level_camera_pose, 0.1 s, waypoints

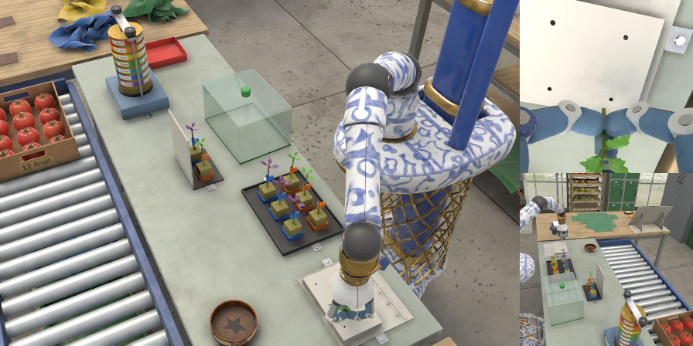R 187 1042 627, -1 100 -1, 13 0 -99, 0, tips 0 -10 132, 6 3 134, -7 4 133. Base. Camera 1105, 0 70 72, 100 0 0
R547761407499600499513500401000t500500500i500500500m500500500 B500500500

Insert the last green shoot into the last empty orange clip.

R545750420500600500495500400000t500502499i496498498m504498498 B500501500
